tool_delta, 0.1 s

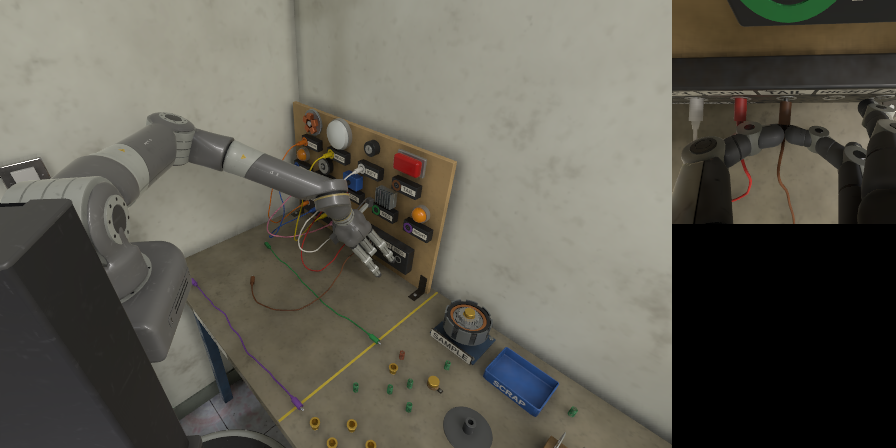R 82 708 878, 34 88 34, 63 6 -78, 0, tips 0 -12 158, 30 95 176, 0 11 161, -30 95 176. Base. Camera 798, 0 58 82, 100 0 0

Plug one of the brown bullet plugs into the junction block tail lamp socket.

R509500502500501500500t500507496i500500500m500488493r500501500 B500500500
